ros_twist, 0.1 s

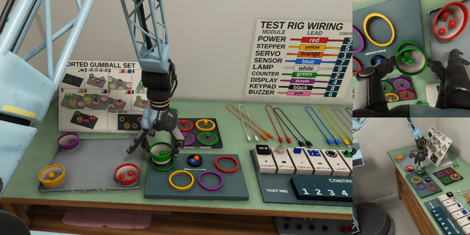R 655 -133 87, 0 0 -100, 19 98 0, 69, tips 0 -48 176, 30 103 173, 0 44 178, -30 96 176. Camera -47 -240 679, 84 7 -54, 9 -100 1

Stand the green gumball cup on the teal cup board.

twist: {linear: {x: -0.010, y: -0.014, z: 0.001}, angular: {x: -0.01, y: 0.02, z: -0.04}}
gripper: {position: 0.054}
thumb: {thumb_x: 0.000, thumb_y: 0.000, thumb_z: 0.000}
index: {index_x: 0.000, index_y: 0.000, index_z: 0.000}
middle: {middle_x: 0.000, middle_y: 0.000, middle_z: 0.000}
ring: {ring_x: 0.000, ring_y: 0.000, ring_z: 0.000}
